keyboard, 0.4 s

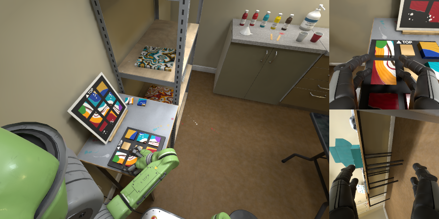R 230 915 -209, -7 36 -93, 2 93 36, 126, tips 18 -74 147, 18 74 147, -18 74 147, -18 -74 147. L -175 763 284, -75 63 22, 28 0 96, 65, tips 18 41 147, 18 -40 147, -18 -37 146, -18 36 146. Base. Head 20 51. Camera 1655, 0 78 63, 100 0 0

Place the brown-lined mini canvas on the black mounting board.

L> a1 r4 middle 0 -1 1 ring 0 3 1
